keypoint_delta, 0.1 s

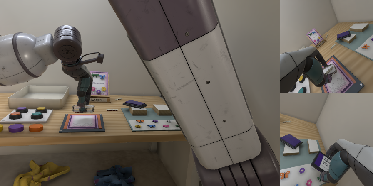R 158 167 810, 0 100 0, 46 0 89, 60, tips 21 17 153, 29 97 155, 6 97 155. L -195 216 761, 1 100 0, 2 0 -100, 16, tips 23 -33 153, 24 -83 155, 9 -56 79. Base. Camera 279, 1 20 98, 100 -7 0

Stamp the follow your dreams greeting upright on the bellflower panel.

R500500500506500513493500487t501532494i501481497m500485496 L500511500500500515500500485t504472492i504528491m500500500 B500500500
